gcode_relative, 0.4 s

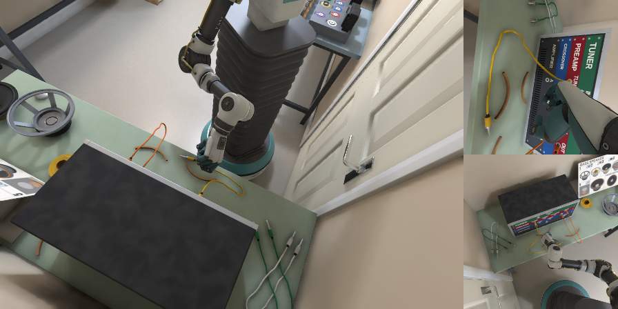R 346 -488 930, -30 -63 -71, 95 -25 -18, 13, tips 18 27 106, 17 67 107, 7 43 74, -10 40 66, -21 39 59. Base. Camera 656 -627 1632, -35 32 -88, 48 87 12

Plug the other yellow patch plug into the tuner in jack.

G91 G1 X-35.0 Y-2.0 Z-41.4 A0.8 B-5.4 C-15.8 S13.5
